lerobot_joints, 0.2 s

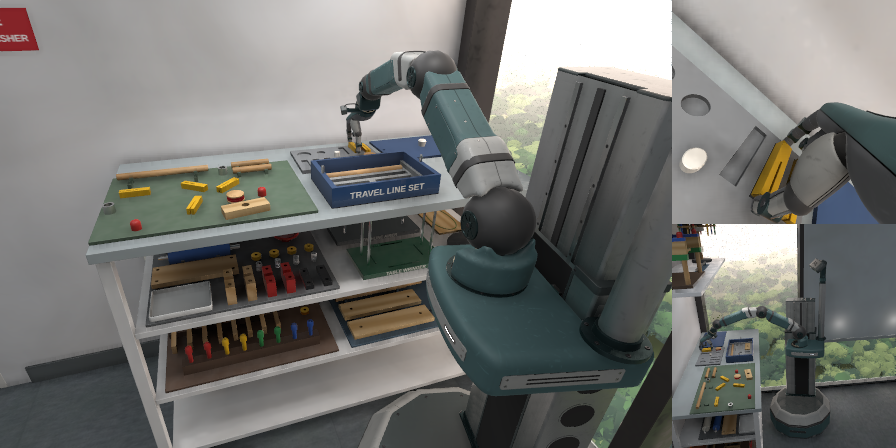R joints 79 51 58 34 -1, 212 -732 28, -1 0 -100, 19 -98 0, 47, tips 15 4 124, 15 87 125, 6 45 63. Torso joints 472. Base. Camera 378 573 460, -7 -87 -49, -100 8 1
{"j1.pos": 79.4, "j2.pos": 51.0, "j3.pos": 58.5, "j4.pos": 33.6, "j5.pos": -0.8, "grip.pos": 48, "thumb_x.pos": 15.0, "thumb_y.pos": 4.5, "thumb_z.pos": 124.2, "index_x.pos": 15.3, "index_y.pos": 86.6, "index_z.pos": 125.4, "middle_x.pos": 6.5, "middle_y.pos": 45.3, "middle_z.pos": 63.4, "t1.pos": 471.5, "forward.pos": 0.0, "left.pos": 0.0, "turn_left.pos": 0.0}

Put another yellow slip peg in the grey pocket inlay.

{"j1.pos": 79.5, "j2.pos": 51.0, "j3.pos": 58.5, "j4.pos": 33.5, "j5.pos": -0.8, "grip.pos": 33, "thumb_x.pos": 15.5, "thumb_y.pos": 12.8, "thumb_z.pos": 124.3, "index_x.pos": 15.8, "index_y.pos": 78.6, "index_z.pos": 125.4, "middle_x.pos": 6.5, "middle_y.pos": 45.4, "middle_z.pos": 63.3, "t1.pos": 471.5, "forward.pos": -0.1, "left.pos": 0.0, "turn_left.pos": 0.0}
